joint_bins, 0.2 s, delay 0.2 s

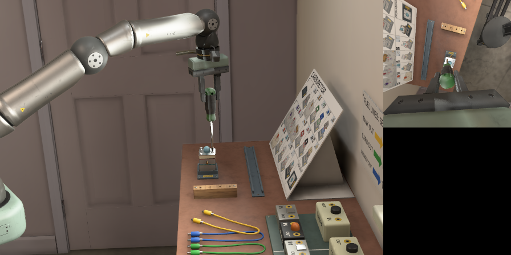R joints 8 57 6 33 -5 89 -78, 737 -76 257, 1 -1 -100, -96 29 -1, 33. Torso joints 579. Base. Camera -308 -1557 845, 51 78 -35, 82 -56 -5

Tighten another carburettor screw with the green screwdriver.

125 127 116 130 139 127 213 63 128 128 128 128
